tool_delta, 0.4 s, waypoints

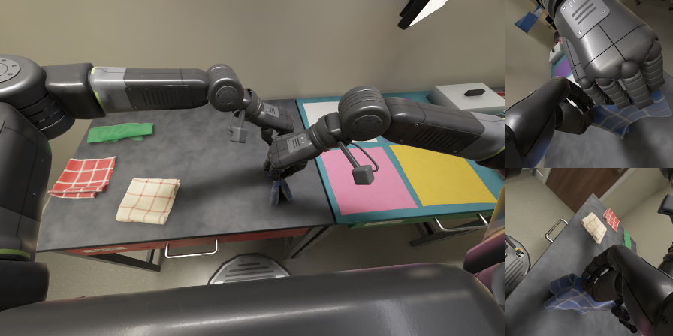R 73 408 245, -4 99 10, -100 -3 -9, 0, tips 16 43 122, 21 57 125, 4 57 125, -12 52 122, -28 53 109. L 69 407 342, 10 99 8, -99 11 -9, 0, tips 16 -43 122, 21 -59 125, 4 -58 125, -12 -53 122, -28 -56 109. Base. Head -5 56. Camera 1413, 0 84 55, 100 0 0

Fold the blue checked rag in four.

R503538522514500498500t501509496i500491496m501497498r500500500l500501500 L500541517514500499500t500493497i500507497m500503498r500499500l500500500 B500500500 E501500
